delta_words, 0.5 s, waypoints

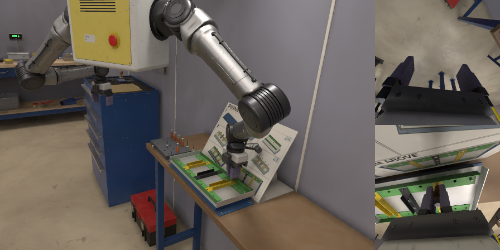R 196 551 939, 0 100 0, 48 0 -88, 12. L -445 415 1427, 0 100 0, 85 0 -52, 94. Base. Camera 625, 1 35 94, 100 -3 0

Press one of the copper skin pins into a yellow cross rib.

R down 18 close 12 L right 0 B500500500
